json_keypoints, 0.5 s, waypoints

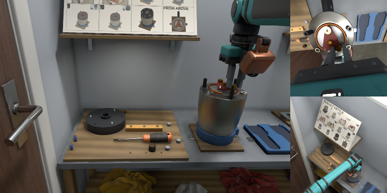R 457 58 225, 0 0 -100, 41 -91 0, 24. Base. Camera -225 185 451, 89 22 -41, 25 -97 3
{"arm": {"points": [457.0, 57.9, 344.8, 448.3, 77.7, 224.7, 466.2, 37.6, 224.8]}, "base": [0.0, 0.0, 0.000]}

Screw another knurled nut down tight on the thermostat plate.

{"arm": {"points": [458.0, 58.4, 344.6, 446.8, 76.2, 224.5, 469.1, 40.0, 224.6]}, "base": [0.1, 0.0, 0.000]}
